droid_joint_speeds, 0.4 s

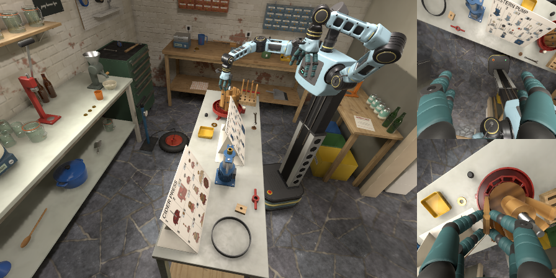R joints 87 44 -99 74 -89 79 -12, 562 -285 265, 0 1 -100, -75 -67 -1, 7, tips 18 -12 131, 19 12 131, -19 11 131, -19 -10 131. L joints -4 140 35 97 -35 102 -58, 368 258 645, 0 0 -100, 0 -100 0, 112, tips 19 66 131, 19 -66 131, -19 -66 131, -19 66 131. Torso joints 923. Base. Camera 1007 1108 1022, -18 -73 -66, -98 20 6

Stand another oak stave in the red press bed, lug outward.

[-0.04, -0.01, -0.02, 0.01, -0.04, -0.05, 0.03, 1.00, 0.000, 0.000, 0.000, 0.000, 0.000, 0.000, 0.000, 0.000, 0.000, 0.000, 0.000, 0.000, 0.00, 0.00, 0.00, 0.00, 0.00, 0.00, 0.00, 0.00, 0.000, 0.000, 0.000, 0.000, 0.000, 0.000, 0.000, 0.000, 0.000, 0.000, 0.000, 0.000, 0.000, 0.000, 0.000, 0.000]
